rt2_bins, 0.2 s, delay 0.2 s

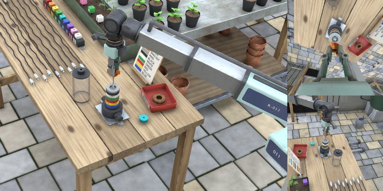R 518 -649 234, -1 0 -100, -89 -45 0, 18. Base. Camera 1253 625 1421, -43 -61 -67, -85 52 7

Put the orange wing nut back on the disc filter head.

0 128 128 116 128 128 128 255 128 128 128
